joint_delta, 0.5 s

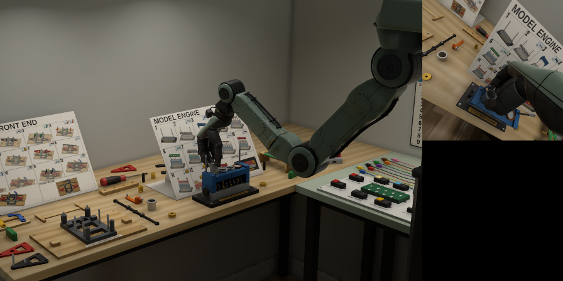R joints -10 34 92 -3 -102 9, 695 118 957, -24 1 -97, 97 0 -24, 24, tips 20 34 148, 28 79 150, 5 76 149, -16 72 145. Torso joints 645. Base. Camera -859 1422 1648, 74 -61 -29, -64 -77 0

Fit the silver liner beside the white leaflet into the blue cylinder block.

R492432592484562503485t501514496i499488497m500497499 B500500500
